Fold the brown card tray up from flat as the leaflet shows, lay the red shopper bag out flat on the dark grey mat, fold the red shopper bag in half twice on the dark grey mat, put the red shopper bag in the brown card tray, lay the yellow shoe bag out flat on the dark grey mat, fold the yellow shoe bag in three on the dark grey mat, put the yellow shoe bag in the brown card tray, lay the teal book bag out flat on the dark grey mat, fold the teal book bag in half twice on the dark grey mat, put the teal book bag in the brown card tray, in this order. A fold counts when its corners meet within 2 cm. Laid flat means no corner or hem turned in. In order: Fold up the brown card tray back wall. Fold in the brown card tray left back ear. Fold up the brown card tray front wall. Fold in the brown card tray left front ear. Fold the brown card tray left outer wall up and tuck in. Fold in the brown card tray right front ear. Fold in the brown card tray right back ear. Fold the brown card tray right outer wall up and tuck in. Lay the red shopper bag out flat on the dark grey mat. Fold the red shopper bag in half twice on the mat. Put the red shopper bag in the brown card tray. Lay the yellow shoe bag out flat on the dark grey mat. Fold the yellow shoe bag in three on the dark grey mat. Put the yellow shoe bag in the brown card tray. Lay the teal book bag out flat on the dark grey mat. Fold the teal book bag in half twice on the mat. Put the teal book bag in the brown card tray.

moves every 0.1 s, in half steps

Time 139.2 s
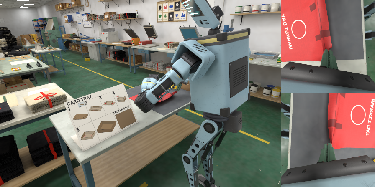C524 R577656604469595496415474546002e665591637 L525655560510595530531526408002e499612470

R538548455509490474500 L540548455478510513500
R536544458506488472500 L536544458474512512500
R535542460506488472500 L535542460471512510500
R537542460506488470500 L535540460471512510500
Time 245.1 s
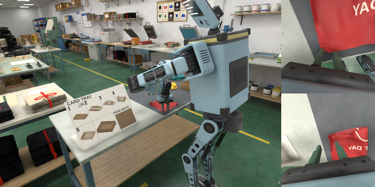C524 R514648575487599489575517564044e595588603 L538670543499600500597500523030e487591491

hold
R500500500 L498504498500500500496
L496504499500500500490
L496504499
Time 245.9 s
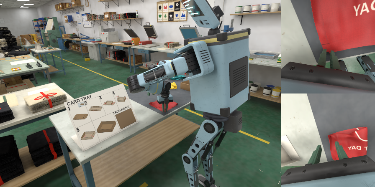C524 R514648575487599489575517564044e595588603 L538670543500600501597500523013e487591490

L493504497
hold
hold
hold
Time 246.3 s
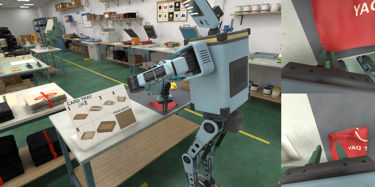C524 R514648575487599489575517564044e595588603 L537670543500600501597500523013e487590489

L496486499498498502500
L496470501500496502500
L500466510507488503500
L501470514509478506500
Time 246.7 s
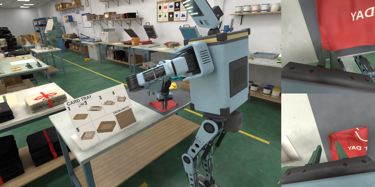C524 R514648575487599489575517564044e595588603 L537664544498600504596501529013e486589489

L502476518512474508500
L500478520514470507500
L500478520516468507500e502504508
L501476522516468507500
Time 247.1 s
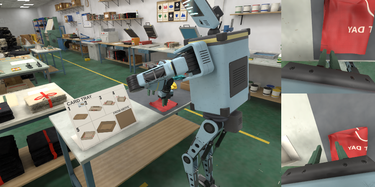C524 R514648575487599489575517564044e595588603 L537659548490599513586502551013e486590490

L501476522516468509500
L500480520516472507500
L500488510509482504500
hold
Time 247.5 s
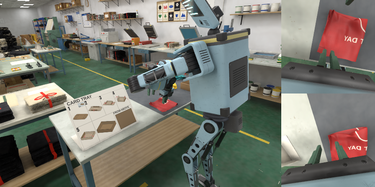C524 R514648575487599489575517564044e595588603 L537655551483597520576500565013e487592492

L500500500
hold
R506502499498500502487 L502502500500500498497
R535508493497500505500 L507510492501502485500
R569514488493500508481 L511516485504504473500
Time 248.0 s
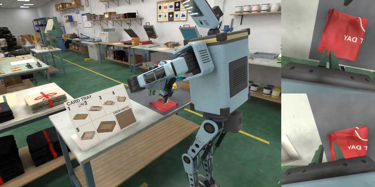C524 R515648574486598489575518563032e598590606 L538655551485597520576498565009e487592490

R585516484492500510500 L512518481505504466500
R587516484490500510489 L512516481505504464491
R585516484490500510500 L512516481503504465500
R583518485492500510495 L513516483503504467500
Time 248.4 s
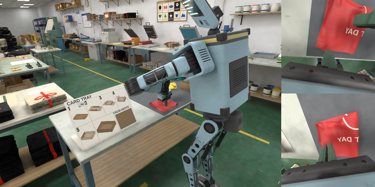C524 R536652570477596482573529562005e615597619 L541660547514596523575475562000e486590476

R568522484493500508500 L509520486505502474500
R550526484495500503500 L506524491504502481500
R529532484 L503530495e501502496
R517538484 L500532498
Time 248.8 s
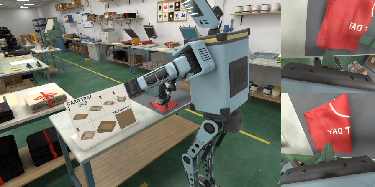C524 R547658567474594478572534560000e626603622 L542665544528593525571463560000e486590470

R512534487 L500526500
R508526490 L500520498
R505514495 L500510500
hold
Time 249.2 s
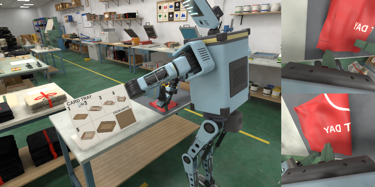C524 R549664565474594478572534561000e627606620 L542669544528593525571462559000e486591471

L500506500
hold
R500502500
R500514500
R500528500
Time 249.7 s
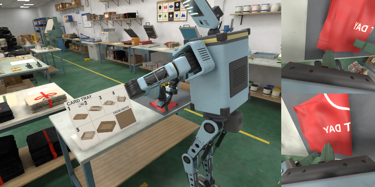C524 R549665564474594478572534560000e627607620 L542669544528593525571462559000e486591471

R498528500
R498520502
hold
hold
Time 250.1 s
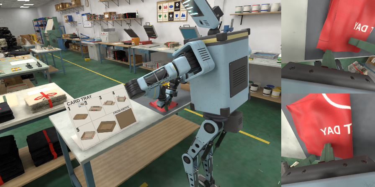C524 R549669564474594478572534561000e628608619 L542669544528593525571462559000e486591471

R500504502
R507504505
R514502509
R517502511
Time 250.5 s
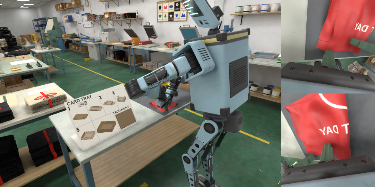C524 R551669565474594478572534561000e629608620 L542669544528593525571462559000e486591471

R519502510
R519502510
R517502511
R512502508
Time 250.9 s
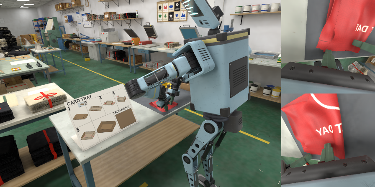C524 R554669567474594478572534560000e633608621 L542669544528593525571462559000e486591471

R505502503
hold
hold
R500486500 L502496498
R498472498 L502488498
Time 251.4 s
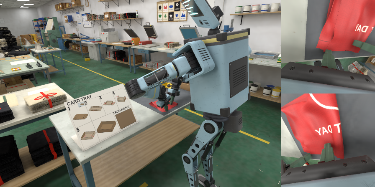C524 R554668567474594478572534560000e633608622 L542669544528593525571463560000e486591471

R492472491 L502484500
R488482482 L502488498
R485494475e475496489 L501496496
R482502473 L502500498
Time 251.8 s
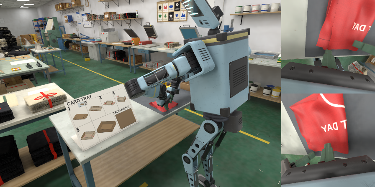C524 R552664564474594478572534561000e629607621 L543666544528593525571463560000e486590470

R485516479 L502506498
R491526488 L502512498
R497524496 L502516500
R500518500 L502516500
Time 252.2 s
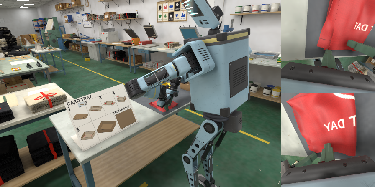C524 R550668561474594478572534561000e627609618 L543668544528593525571463560000e487591470

R500510500
L500504500
hold
hold
R507504505
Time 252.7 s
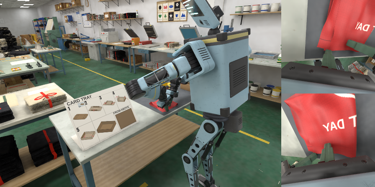C524 R550669561474594478572534561000e627609618 L543669544528593525571463559000e487591470

R512504508
R514504509
R517506511
R517506511
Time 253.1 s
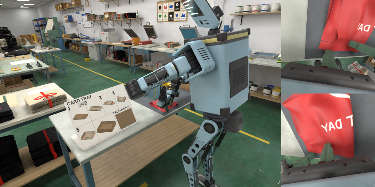C524 R552669562473594478572534561000e630609619 L543669544528593525571463559000e487591470

R517506511
R512506510
hold
hold
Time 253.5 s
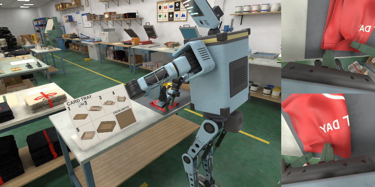C524 R554669564473594478572535561000e632609620 L543669544528593525571463559000e487591470

hold
hold
R503490504 L500490500
R503472504 L500474500498500500510
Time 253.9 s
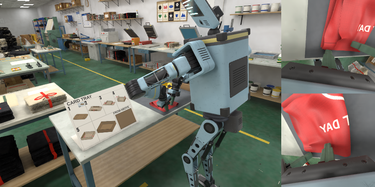C524 R554668564474594478572534560000e632609621 L543668543528593525571463560000e487591470

R500460508 L495466507500498508508
R497458515 L491468514501498516518
R497458523 L486468521503498526500
R496458529e503470522 L481468526505498534524
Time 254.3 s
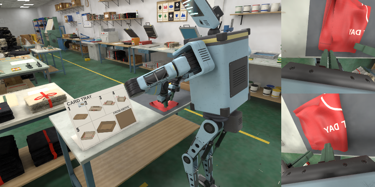C524 R554658568474594478572534561000e632604624 L540660547513595527575473560006e486590473

R496458531e503468522 L479468529503496536500
R496460529 L481470528503496534500
R499476516 L489482517503498522500
hold
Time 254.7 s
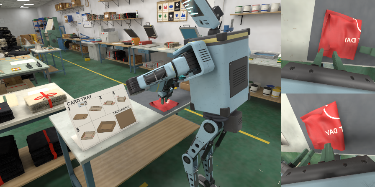C524 R553652573474594478572534561000e632599628 L537655552493595529578487561030e486591482

R500500500 L500500500
hold
hold
R500502500
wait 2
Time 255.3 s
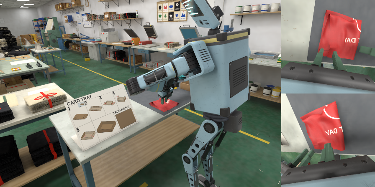C524 R553652573474594478572534561000e632599628 L537655552493595529578487561030e486591482

hold
hold
hold
L500502498
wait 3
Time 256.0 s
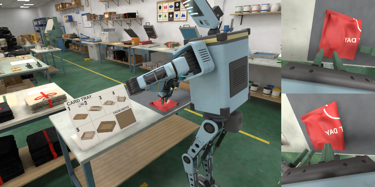C524 R553652573474594478572534561000e632599628 L537655551493595529578487561030e486591482

L507514496490502482481e495488497
L515528493482502463470
L513532495484502464500
L511534496490502473500
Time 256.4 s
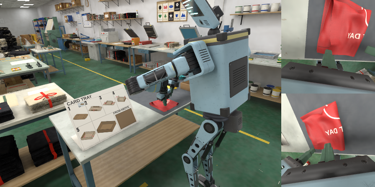C524 R553652573474594478572534561000e632599627 L540661550515597519575477562000e486590481

L508536498495500485500
L502538500
L500532500
L500522500
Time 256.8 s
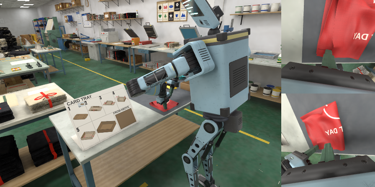C524 R553652573474594478572534561000e632599627 L540668550519597517574474562000e487593480

L500512500
hold
R500500500
hold
L500502498
L493502495
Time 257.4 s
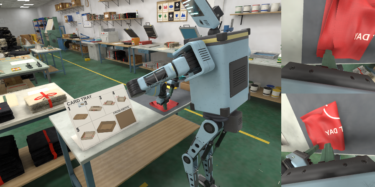C524 R553652573474594478572534561000e632599627 L540669550519597517574474562000e487593480

L484502491
L480502490
L480498490
L490476490502500498500
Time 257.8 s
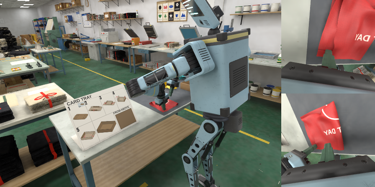C524 R553652573474594478572534561000e632599627 L537669548519597517574474562000e487592477

L504454489503500495500
L518456478508500490500e492474463
L524474470513500485500
L518490480510500488500
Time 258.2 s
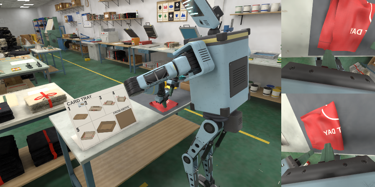C524 R553652573474594478572534561000e632599628 L540661544526594523572465560000e485587469

hold
L500500500
hold
R499504496 L500502500
